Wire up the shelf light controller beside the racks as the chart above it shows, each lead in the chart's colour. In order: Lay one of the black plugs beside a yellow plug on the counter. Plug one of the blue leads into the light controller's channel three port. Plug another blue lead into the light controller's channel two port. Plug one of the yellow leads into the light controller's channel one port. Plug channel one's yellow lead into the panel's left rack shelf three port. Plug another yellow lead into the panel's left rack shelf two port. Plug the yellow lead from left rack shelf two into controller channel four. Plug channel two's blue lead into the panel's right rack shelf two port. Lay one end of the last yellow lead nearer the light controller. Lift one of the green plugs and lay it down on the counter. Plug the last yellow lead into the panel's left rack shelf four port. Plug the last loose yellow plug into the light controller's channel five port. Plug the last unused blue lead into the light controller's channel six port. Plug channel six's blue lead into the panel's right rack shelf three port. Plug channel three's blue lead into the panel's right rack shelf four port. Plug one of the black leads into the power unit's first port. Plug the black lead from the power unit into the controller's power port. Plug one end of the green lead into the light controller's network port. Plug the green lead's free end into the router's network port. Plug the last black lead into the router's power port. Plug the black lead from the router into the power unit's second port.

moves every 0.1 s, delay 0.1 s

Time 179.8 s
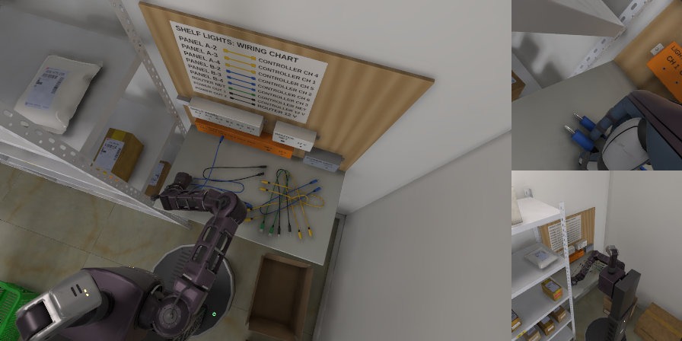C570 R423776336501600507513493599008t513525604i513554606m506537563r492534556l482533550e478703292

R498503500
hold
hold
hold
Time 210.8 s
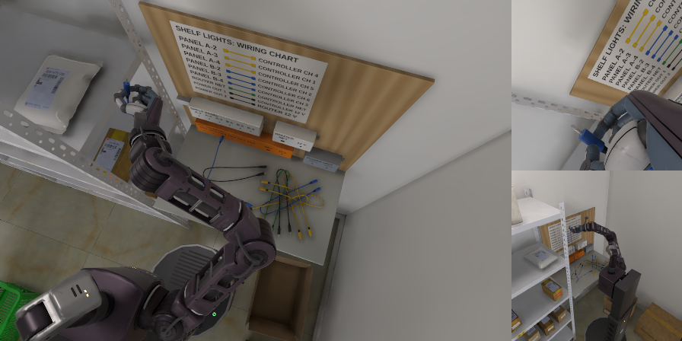C570 R432615338422491562551548571002t515527590i515547591m506537554r492535548l482535544e496649263

hold
hold
hold
hold
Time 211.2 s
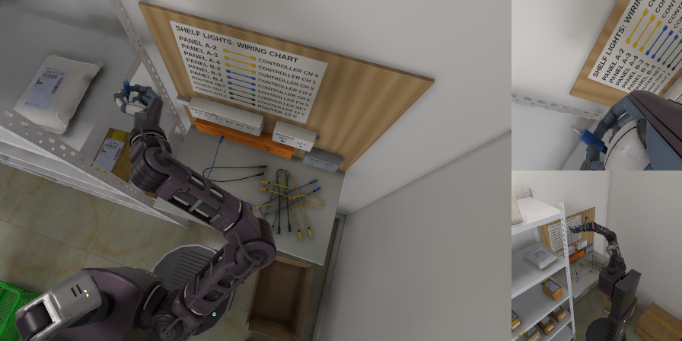C570 R432615338422491562551548571002t515527590i515547591m506537554r492535548l482535544e496649263

hold
hold
hold
hold
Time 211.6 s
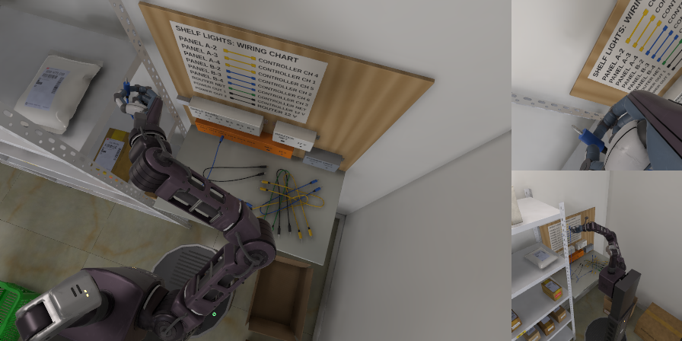C570 R432615338422491562551548571002t515527590i515547591m506537554r492535548l482535544e496649263

hold
hold
hold
hold
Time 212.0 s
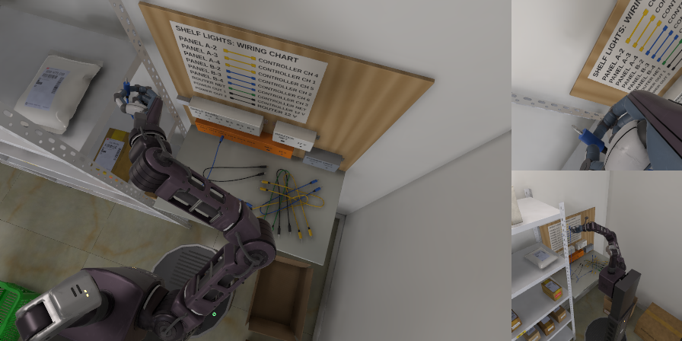C570 R432615338422491562551548571002t515527590i515547591m506537554r492535548l482535544e496649263

hold
hold
hold
hold
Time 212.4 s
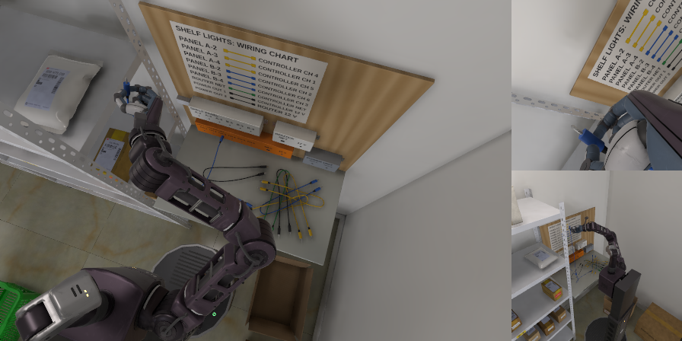C570 R432615338422491562551548571002t515527590i515547591m506537554r492535548l482535544e496649263

hold
hold
hold
hold
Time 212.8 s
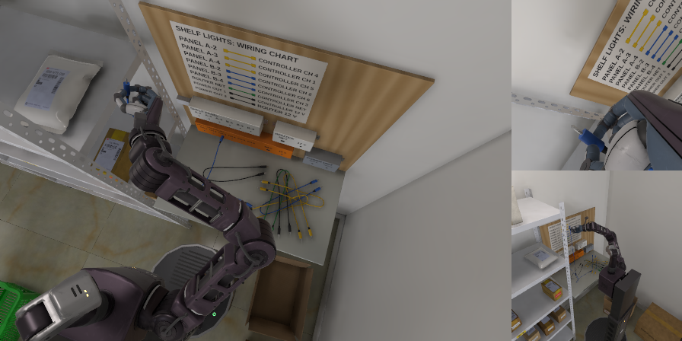C570 R432615338422491562551548571002t515527590i515547591m506537554r492535548l482535544e496649263

hold
hold
R518498500501504500500
R537498500502509499500
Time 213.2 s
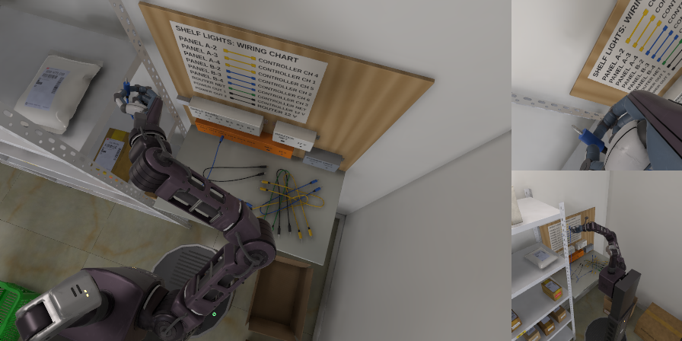C570 R432615338422491562551548571002t515527590i515547591m506537554r492535548l482535544e496649263

R549498499501511499500
R549500498500512499500e517506481
R548501499500512500500e516506481
R547503499500512500500e515507482
